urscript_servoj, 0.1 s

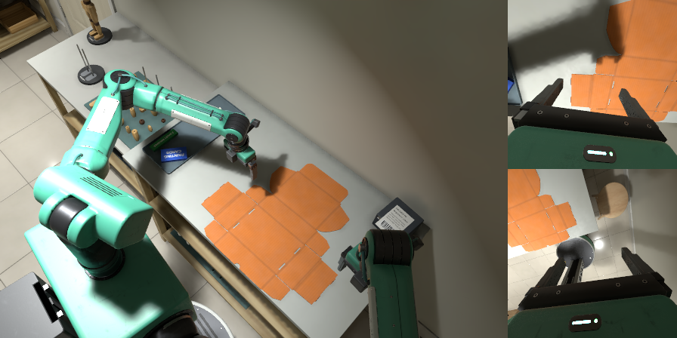R joints 135 64 -114 116 -66 98 -131, 468 -340 450, 0 0 -100, 0 -100 0, 110. L joints 80 50 -95 105 80 -76 60, 574 242 149, 5 -5 -100, 6 -100 5, 110. Torso joints 715. Base. Camera 88 -427 1380, 35 43 -83, 79 -62 0
servoj([2.3563, 1.1255, -1.9879, 2.0201, -1.1514, 1.7052, -2.2875]) # right
rq_move(0) # right
servoj([1.4038, 0.8709, -1.6571, 1.8274, 1.3916, -1.3197, 1.0458]) # left
rq_move(0) # left
set_torso([0.715])
set_base([0.000, 0.000, 0.0000])

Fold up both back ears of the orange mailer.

servoj([1.3968, 0.8774, -1.6594, 1.8274, 1.3992, -1.3705, 1.0901]) # left
set_base([0.000, 0.000, 0.0003])
